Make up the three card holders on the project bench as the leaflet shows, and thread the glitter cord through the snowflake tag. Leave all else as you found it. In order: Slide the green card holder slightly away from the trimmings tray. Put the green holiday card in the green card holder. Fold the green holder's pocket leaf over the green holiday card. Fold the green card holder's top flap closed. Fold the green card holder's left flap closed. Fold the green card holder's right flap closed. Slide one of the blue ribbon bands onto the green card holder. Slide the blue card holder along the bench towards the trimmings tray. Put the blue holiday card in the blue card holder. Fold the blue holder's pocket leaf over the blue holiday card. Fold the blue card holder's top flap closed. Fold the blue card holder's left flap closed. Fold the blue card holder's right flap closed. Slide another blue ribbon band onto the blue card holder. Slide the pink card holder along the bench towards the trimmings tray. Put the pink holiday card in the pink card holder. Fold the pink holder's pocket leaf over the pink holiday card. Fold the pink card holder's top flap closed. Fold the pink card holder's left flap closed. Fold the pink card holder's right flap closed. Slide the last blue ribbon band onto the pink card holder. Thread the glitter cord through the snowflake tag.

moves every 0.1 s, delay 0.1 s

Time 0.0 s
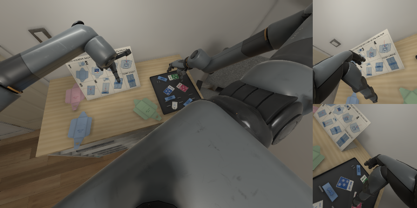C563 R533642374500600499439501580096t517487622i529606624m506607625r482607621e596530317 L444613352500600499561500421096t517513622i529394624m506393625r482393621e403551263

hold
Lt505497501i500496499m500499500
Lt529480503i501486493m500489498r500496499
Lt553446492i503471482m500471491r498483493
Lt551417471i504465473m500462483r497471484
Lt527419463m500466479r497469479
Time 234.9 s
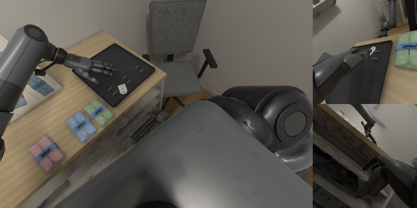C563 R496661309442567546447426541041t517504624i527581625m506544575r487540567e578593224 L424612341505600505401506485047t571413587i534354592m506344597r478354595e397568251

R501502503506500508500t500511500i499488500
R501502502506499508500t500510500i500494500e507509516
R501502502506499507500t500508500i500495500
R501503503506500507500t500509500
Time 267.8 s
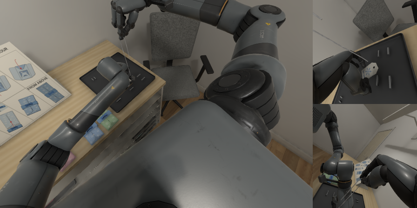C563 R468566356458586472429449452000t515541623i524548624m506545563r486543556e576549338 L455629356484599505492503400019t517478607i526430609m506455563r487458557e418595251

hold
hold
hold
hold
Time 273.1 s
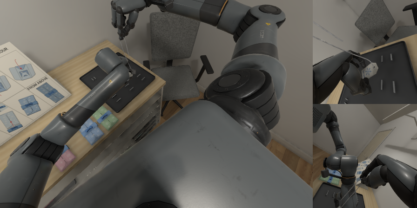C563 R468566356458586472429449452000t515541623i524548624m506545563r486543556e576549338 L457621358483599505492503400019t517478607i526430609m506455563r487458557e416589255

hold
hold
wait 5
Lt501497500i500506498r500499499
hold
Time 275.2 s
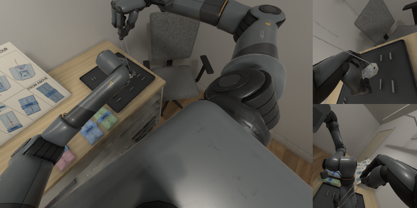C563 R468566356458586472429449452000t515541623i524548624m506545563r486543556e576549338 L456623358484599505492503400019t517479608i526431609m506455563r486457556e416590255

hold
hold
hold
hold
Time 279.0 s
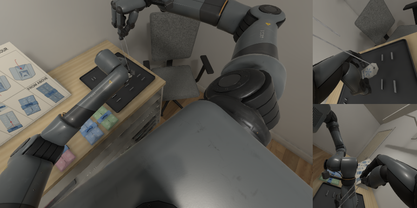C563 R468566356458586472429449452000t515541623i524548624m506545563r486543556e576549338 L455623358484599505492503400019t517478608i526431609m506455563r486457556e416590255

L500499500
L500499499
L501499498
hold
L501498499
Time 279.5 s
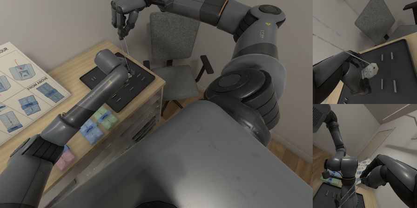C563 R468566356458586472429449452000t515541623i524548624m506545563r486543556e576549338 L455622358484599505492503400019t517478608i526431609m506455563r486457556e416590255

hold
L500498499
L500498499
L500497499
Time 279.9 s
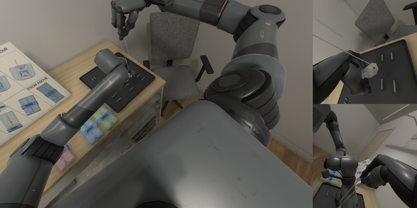C563 R468566356458586472429449452000t515541623i524548624m506545563r486543556e576549338 L455622358483599505492503400019t517478608i526431609m506455563r486457556e416590255

L500497500
L500496500
L500494500
L500492500
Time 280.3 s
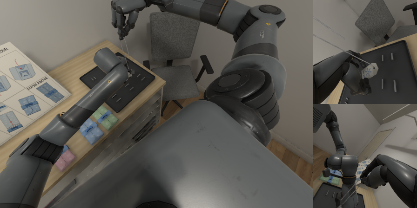C563 R468566356458586472429449452000t515541623i524548624m506545563r486543556e576549338 L456620358484599505492503400019t517478608i526431609m506455563r486457556e416589255

L500492500
L500494500
L500495500
hold
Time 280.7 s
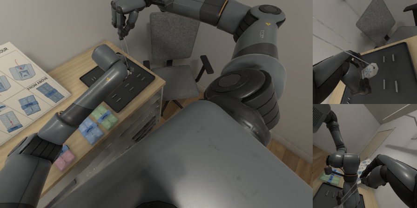C563 R468566356458586472429449452000t515541623i524548624m506545563r486543556e576549338 L456618358484599505492503400019t517478608i526431609m506455563r486457556e415588255

hold
Lt502496498
hold
hold
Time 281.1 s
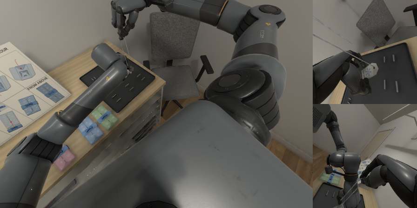C563 R468566356458586472429449452000t515541623i524548624m506545563r486543556e576549338 L456617358484599505492503400019t517478608i526431609m506455563r486457556e415588256

R501502500 L500499499500500499500
R502506501 L500497500499500497500
R504510503 L500495500497500495500
R505513504 L499494500496500494500
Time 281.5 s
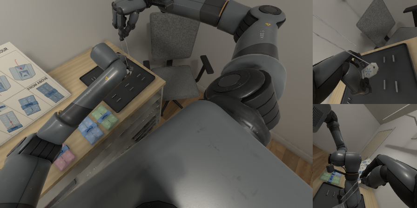C563 R468567356458586472429449451000t515541623i524548624m506545563r486543556e576549338 L456616358486599504492503400019t518478608i526430609m506455563r486457556e415588256

R505515504 L499494501496500492500
R505515504 L499493501497501492500
R506515504 L499493500497501492500
R506515504 L499494500496500492500
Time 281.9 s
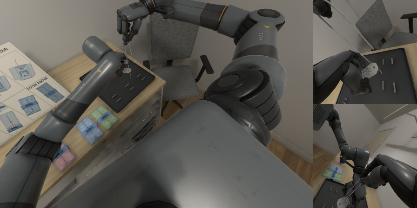C563 R471573358458586471429449452000t515541623i524548624m506545563r486543556e577551337 L456614358496600498492498400019t518478608i526430609m506455563r486457556e415587256

R505515505 L500494500496500492500
R505516505 L500495500496500492500e498496502
R504517505 L497500500497500494500
R501519505 L494506501498500496500
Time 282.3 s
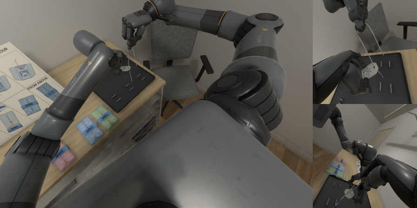C563 R473580360458586471429449452000t515541623i524548624m506545563r486543556e578553337 L456611358509599492491493401019t518478608i526430609m506455563r486457556e415586257

R496521506 L490512502
R492521508 L486517503
R487521509 L481519504
R484521509 L479518505
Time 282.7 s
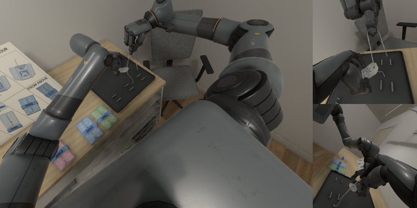C563 R472589363458586471429449452000t515542623i524548624m506545563r486543556e575558338 L452616358512599491491492401019t518478608i526430609m506455563r486457556e414587256

R483522508 L479519505
R484522506 L481520504
R486522505 L483520503
R487522505 L484520503
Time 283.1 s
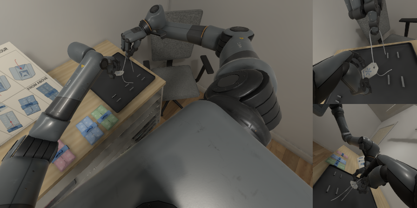C563 R465599366458586471429449451000t515542623i524548624m506545563r486543556e567564340 L443625360512599491491492401019t518478608i526430609m506455563r486457556e414588254

R488522505 L486521503
R490521504 L489520503
R493518502 L492517502
R496515501 L495515501
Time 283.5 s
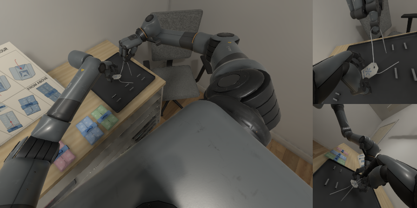C563 R460609368458586471429449451000t515542623i524548624m506545563r486543556e560569341 L437634362512599490491492401019t518478608i526430609m506455563r486457556e414589254

R498512501 L497512500
R499508500 L499507500
L500503500
hold
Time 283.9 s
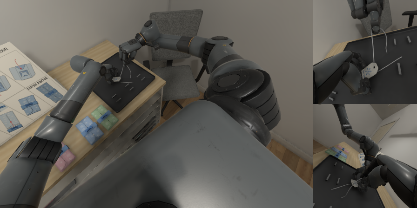C563 R458614369458586471429449451000t515542623i524548624m506545563r486543556e557572341 L435639362512599491491492401019t518478608i526430609m506455563r486457556e415590254

R500500499
hold
hold
hold
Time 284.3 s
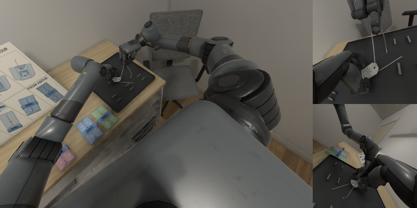C563 R458615369458586471429449451000t515542623i524548624m506545563r486543556e557572341 L435639362512599491491492401019t518478608i526430609m506455563r486457556e415590254

hold
L500501500
Rt504519493i498481491m500500501r500500501 Lt500495499r500500501
Rt506531485i497470482 L500501499t500498500i500502500r500500501
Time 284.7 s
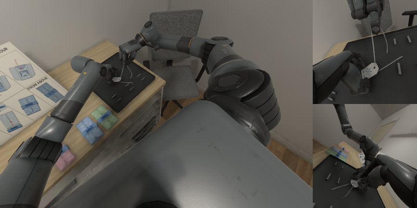C563 R458615369458586471429449451000t515542623i524548624m506545563r486543556e557572341 L435639362512599491491492401019t518478608i526430609m506455563r486457556e415590254

Rt508535480i497465476 Lt500501500i500499500r500500499
Rt509534481 Lt500502500i500498500r500500499
Rt510527484i498476481 L500499500t500507500i501493500m500501504r500502503
Rt510523487i499480484m500499500r500500499 L500495500m500500506r500503506
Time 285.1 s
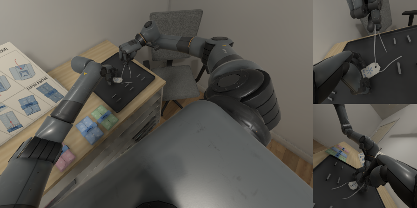C563 R458615369458586471429449451000t512553618i522535618m506546564r486543557e557572341 L435640362512599491491492401019t518478608i526430609m506455563r486457556e415590254

R500500500t510523487 L499490500t500502500i500498500m500500506r500502508
R501502501 L495483501t500505502i501495502m500500506
R502505503 L490477502t500509509i501490509m500500505r500500505
R506511506 L484471503t499513514i500489514m500501504
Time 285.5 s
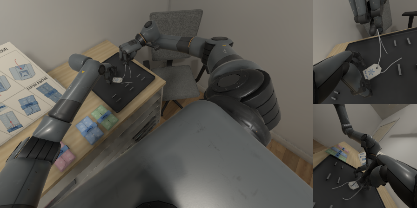C563 R458615369458586472429449451000t511553618i522534617m506546564r486543556e557572341 L434635362512599491491492401027t518483608i527425609m506456570r487460563e414589254

R508518510 L480469502m500500503
R508522511 L484465497t500505506i500496506r500500501
R507523509 L491464490i500498502m500500501
R504523507 L499465486t500501501e485492492
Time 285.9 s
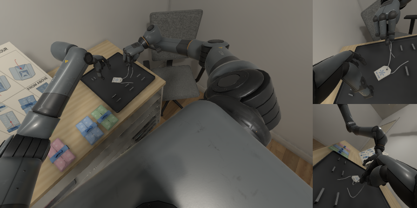C563 R461622373458586471429449451000t511554618i522534617m506546564r486543556e555575340 L427622362512599491491492401045t517496622i527413623m506456575r487460566e410584254

R501522504t510522488i499482486m500499500 L502469484
R500516503t507509496i500495496m500498502r500499502 L503480489
R500510502t501483504i502522507m500500504r500499505 L501491495
R500505501t504469506i504542508m500496508r500500507 L501496498
